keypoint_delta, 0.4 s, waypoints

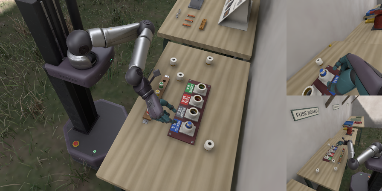R 133 763 478, 80 60 -4, -6 0 -100, 23, tips 15 20 124, 16 73 125, 7 43 74, -10 40 66, -22 39 59. Base. Camera 848, 0 79 61, 100 0 0

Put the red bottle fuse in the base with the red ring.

R390511501458500594505499595t500500500m500500500r500500500l500500500 B500500500
